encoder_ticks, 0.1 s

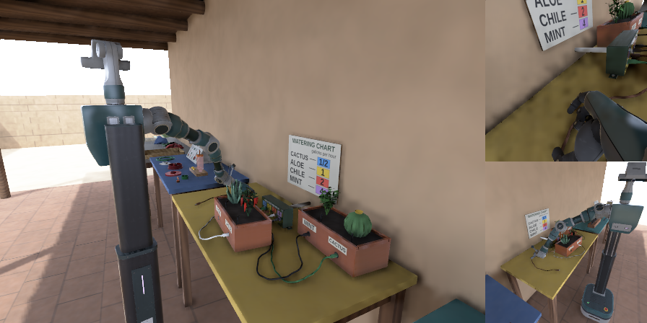R joints 42 61 -110 38 -119 59 19, 250 -779 33, 16 -72 -67, -98 -21 -1, 42, tips 15 8 117, 15 86 118, 7 43 74, -10 40 66, -22 39 59. Torso joints 892. Base. Camera -1113 142 626, 82 -52 -23, -54 -84 -1
2529,2743,796,2483,694,2719,2259,42,15,8,117,15,86,118,7,43,74,-10,40,66,-22,39,59,892,0,0,2048

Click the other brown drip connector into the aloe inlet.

2588,2824,785,2628,640,2773,2302,42,15,9,117,15,86,118,7,43,74,-10,40,66,-22,40,59,892,0,0,2048
